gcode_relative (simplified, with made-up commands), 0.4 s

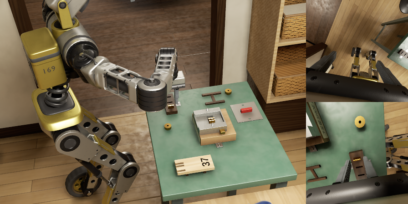R 324 -270 876, 0 0 -100, -96 30 0, 34. L 360 183 1136, 0 0 -100, 0 -100 0, 110. Camera -181 -1343 1873, 29 71 -64, 90 -43 -7

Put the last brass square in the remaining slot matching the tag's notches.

T1 G91 G1 X0.9 Y0.2 Z-10.7
